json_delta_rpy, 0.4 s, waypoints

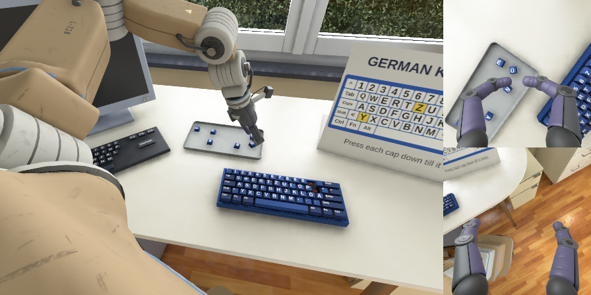R 316 -384 280, 60 13 -79, 8 -99 -11, 126, tips 0 -74 146, 0 74 147. L 457 325 53, 33 -11 -94, -32 -95 0, 16, tips 0 17 130, 0 -16 131. Base. Head 46 46. Camera 81 58 479, 48 50 -72, 72 -69 0

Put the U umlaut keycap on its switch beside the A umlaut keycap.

{"right": {"position": {"x": 0.3, "y": -0.1, "z": -0.2}}, "left": {"position": {"x": 16.2, "y": 5.3, "z": -25.6}, "rotation": {"roll": 0.0, "pitch": 0.3, "yaw": 5.0}, "thumb": {"thumb_x": 0.0, "thumb_y": -0.1, "thumb_z": 0.0}, "index": {"index_x": 0.0, "index_y": -0.1, "index_z": -0.1}}, "base": {"forward": 0.1, "left": -0.1, "turn_left": 0.0}}
